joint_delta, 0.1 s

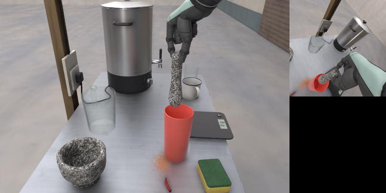R joints -80 4 -8 74 -25 75 43, 233 445 334, 0 0 -100, 88 48 0, 11, tips 16 29 124, 18 66 126, 6 45 63, -10 43 56, -22 42 51. Camera -304 482 504, 88 8 -48, 9 -100 0

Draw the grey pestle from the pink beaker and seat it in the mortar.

R438563457422526509478489t504526491i501475491m500500500r500499500l500500500
